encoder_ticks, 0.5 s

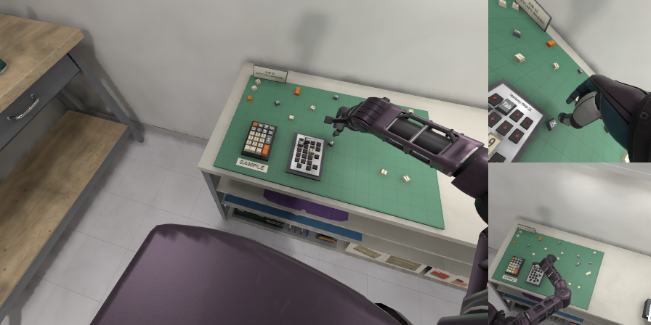R joints 75 31 -98 86 45 -52 63, 586 -73 60, -2 0 -100, 98 19 -2, 11, tips 13 22 104, 12 56 105, 5 36 63, -8 34 55, -18 33 50. Torso joints 735. Base. Camera 109 25 587, 42 20 -89, 42 -91 0
2902,2401,931,3028,2557,1457,2762,11,13,22,104,12,56,105,5,36,63,-8,34,55,-18,33,50,735,0,0,2048

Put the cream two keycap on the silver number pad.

2901,2317,927,2722,2754,1617,2480,12,13,22,104,12,57,105,5,36,62,-8,34,55,-18,33,50,737,0,0,2048
